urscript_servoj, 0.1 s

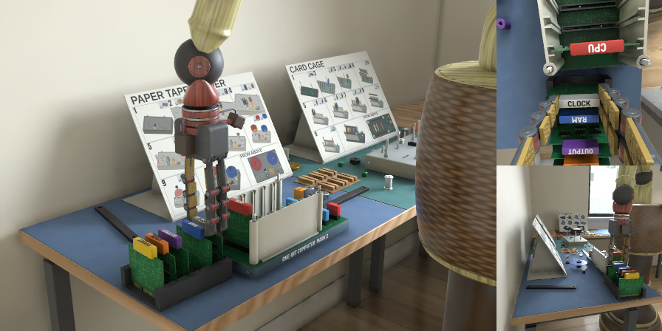R joints -43 50 11 99 0 20 -39, 451 392 109, 0 0 -100, -99 13 0, 53. Torso joints 361. Base. Camera -224 1118 538, 59 -74 -32, -79 -62 -1
servoj([-0.7494, 0.8751, 0.1939, 1.7237, -0.0033, 0.3421, -0.6876])
rq_move(153)
set_torso([0.361])
set_base([0.000, 0.000, 0.0000])

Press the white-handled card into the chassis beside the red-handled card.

servoj([-0.7494, 0.8741, 0.1928, 1.7232, -0.0033, 0.3457, -0.6876])
rq_move(171)
